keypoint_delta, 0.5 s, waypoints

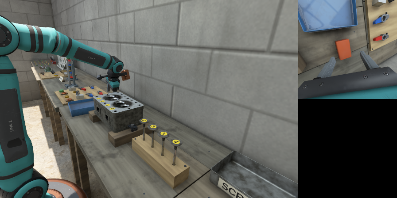R -248 355 1045, -21 92 32, -54 -38 75, 76. Camera 1233, 1 35 94, 100 -3 0

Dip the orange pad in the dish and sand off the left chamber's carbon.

R417503518630462463634536483
